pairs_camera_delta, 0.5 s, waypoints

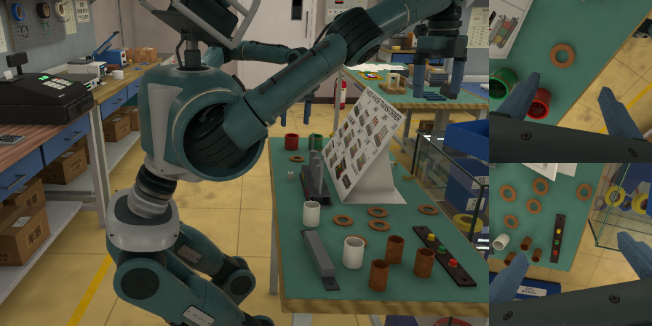R 444 -167 951, 3 95 30, 90 -15 41, 110. L 168 -138 1376, -1 93 37, -94 11 -31, 73. Base. Camera 525, 0 -93 -37

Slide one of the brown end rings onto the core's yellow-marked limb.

R: position x=+0 y=+19 z=+17 rotation rx=+1.3 ry=+33.1 rz=+13.1 | L: position x=+15 y=+32 z=+41 rotation rx=+0.0 ry=+18.0 rz=+7.1 | base forward=+0 left=+0 turn_left=+0.0
